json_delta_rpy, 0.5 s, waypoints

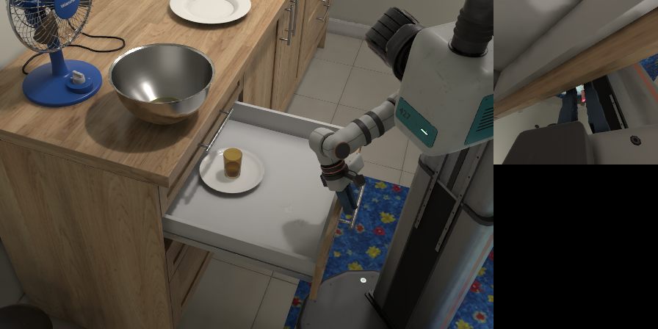R 95 -151 716, -23 44 -87, -88 -47 0, 14. Camera 793 593 1795, -33 -64 -69, -90 43 4

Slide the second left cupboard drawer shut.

{"arm": {"position": {"x": 53.7, "y": -54.4, "z": -1.6}, "rotation": {"roll": -13.4, "pitch": -7.2, "yaw": 0.4}}}
